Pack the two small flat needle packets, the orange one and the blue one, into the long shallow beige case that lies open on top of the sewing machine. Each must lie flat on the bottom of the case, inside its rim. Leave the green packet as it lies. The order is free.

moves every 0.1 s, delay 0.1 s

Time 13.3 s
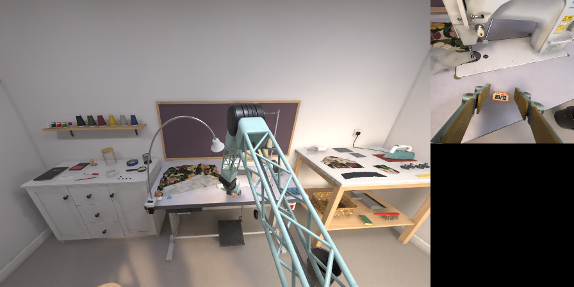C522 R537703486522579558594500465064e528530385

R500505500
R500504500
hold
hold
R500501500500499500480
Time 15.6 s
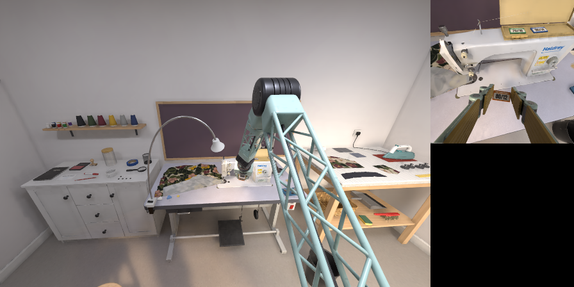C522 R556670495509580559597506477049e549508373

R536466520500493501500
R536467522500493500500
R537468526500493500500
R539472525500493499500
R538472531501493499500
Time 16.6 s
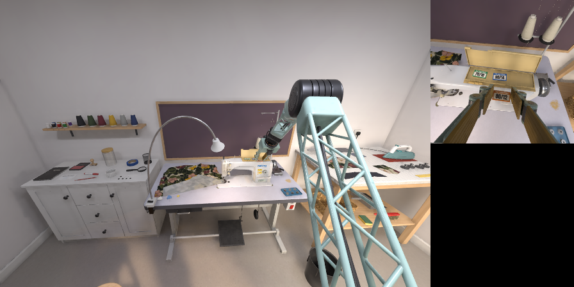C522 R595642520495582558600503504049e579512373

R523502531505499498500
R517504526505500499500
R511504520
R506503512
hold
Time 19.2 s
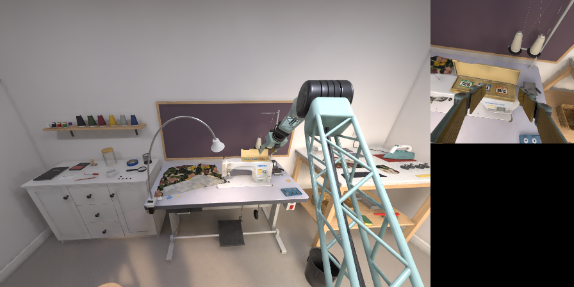C522 R608629524497578562600500505099e584509370

R500482474497500500540
R500486480497500501540
R499493490498500501534
R500499496
hold
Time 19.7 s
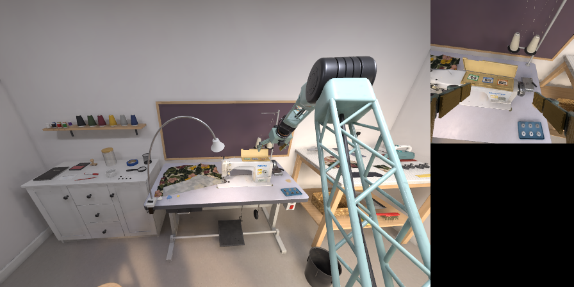C522 R608620512497579561600500504170e583497360

hold
hold
hold
hold
hold
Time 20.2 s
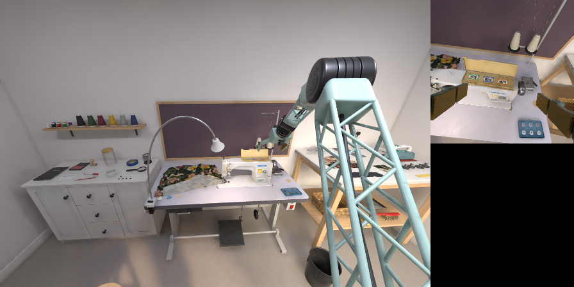C522 R608620512497580560600500504176e583497360

hold
hold
hold
hold
hold
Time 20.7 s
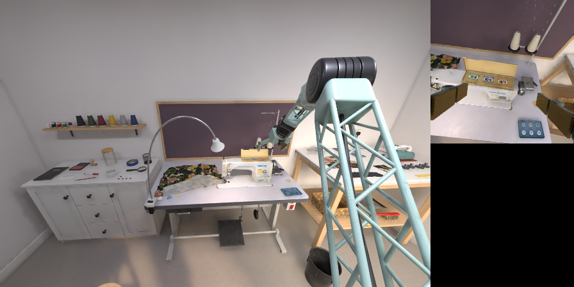C522 R608620512497580560600500504176e583497360

hold
hold
hold
hold
hold
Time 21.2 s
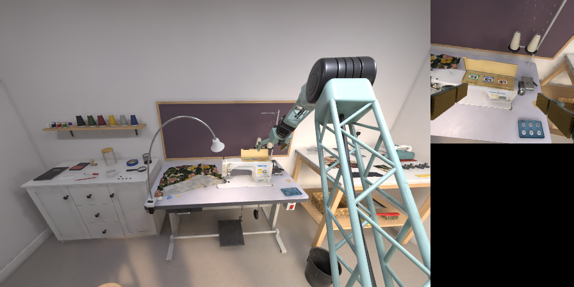C522 R608620512497580560600500504176e583497360

done
